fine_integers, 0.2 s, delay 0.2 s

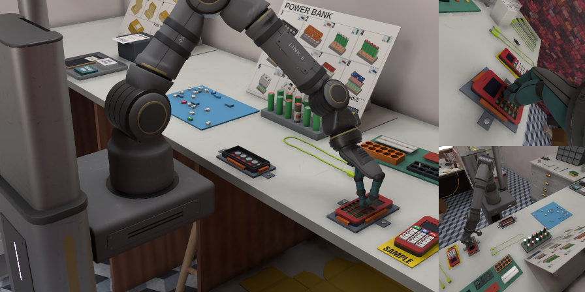R 377 -323 33, 0 0 -100, -1 -100 0, 0, tips 12 37 103, 17 42 105, 4 41 105. Base. Camera -479 -923 640, 56 70 -44, 78 -63 0
37695,-32297,3321,-31368,166,4,0,1153,3691,10326,1726,4179,10513,363,4054,10466,0,0,0

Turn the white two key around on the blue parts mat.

37737,-32303,3824,-31402,167,-10,21,1380,4470,10054,1681,3727,10348,377,3640,10181,-2,6,3
